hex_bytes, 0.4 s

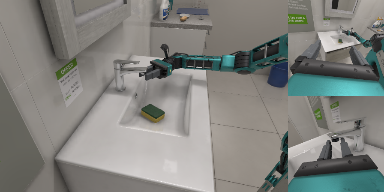R 2 377 697, -75 0 -66, -66 0 75, 31. L 419 84 115, -71 26 65, 68 -1 74, 94. Camera 1275, 0 57 82, 100 0 0

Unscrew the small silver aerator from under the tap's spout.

800800800800800800FFE800800800800800800000
